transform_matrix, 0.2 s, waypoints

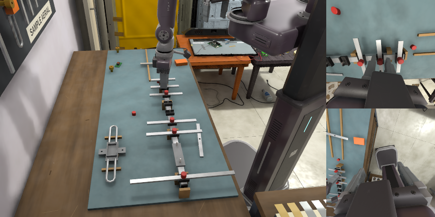R 344 68 260, 0 0 -100, 0 -100 0, 94. L 221 415 79, -1 -1 -100, 76 -65 0, 28. Base. Camera -537 903 667, 66 -42 -63, -53 -85 2
right matrix: 1.000 0.000 -0.002 0.344 0.000 -1.000 -0.003 0.068 -0.002 0.003 -1.000 0.260; gripper: 0.094
left matrix: 0.647 0.762 -0.012 0.221 0.762 -0.648 -0.010 0.415 -0.015 -0.002 -1.000 0.079; gripper: 0.028
base: 0.000 0.000 0.000

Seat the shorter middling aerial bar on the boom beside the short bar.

right matrix: 1.000 0.000 -0.001 0.344 0.000 -1.000 -0.001 0.068 -0.001 0.001 -1.000 0.260
left matrix: 0.648 0.762 -0.010 0.222 0.762 -0.648 -0.009 0.414 -0.014 -0.002 -1.000 0.096
